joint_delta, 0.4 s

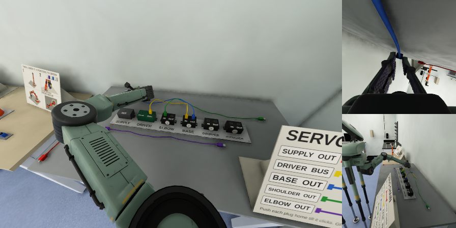R joints -62 103 111 89 -37 -74 56, 863 393 35, 46 77 -44, -88 36 -30, 16. Torso joints 619. Base. Camera 237 10 502, 71 9 -70, 12 -99 0

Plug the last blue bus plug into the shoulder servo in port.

R492525474503471494528490
